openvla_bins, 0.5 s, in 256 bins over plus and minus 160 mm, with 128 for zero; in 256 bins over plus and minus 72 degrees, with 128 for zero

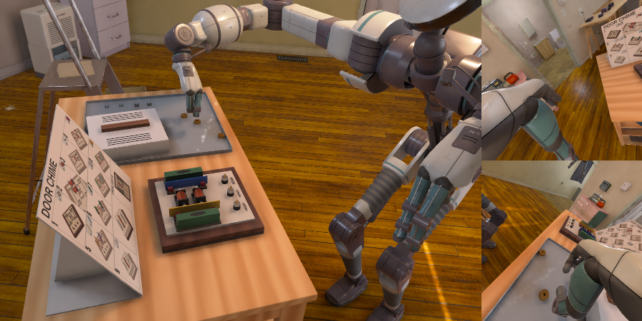R -164 -165 1395, -4 83 56, 26 55 -79, 19, tips 24 31 133, 25 85 135, 9 54 92. L 304 88 663, -5 82 57, 72 -37 59, 119, tips 22 14 152, 30 -130 154, 6 -130 154. Base. Camera 732, 5 -82 -57

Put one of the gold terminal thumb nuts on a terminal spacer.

122 135 150 128 128 128 41 128 128 128 128 128 128 128 128 128 128 128 128 128 128 128 255 128 128 128 128 128 128 128 128 128 128 128 128
